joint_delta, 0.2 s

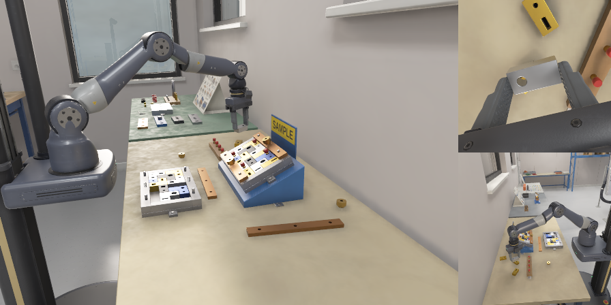R joints -18 63 39 -1 75 78, 677 194 109, 5 0 -100, -87 -50 -5, 55. Torso joints 537. Base. Camera 296 -1137 457, 23 92 -32, 97 -25 -3

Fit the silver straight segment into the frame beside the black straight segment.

R513441614504456577490 B500500500
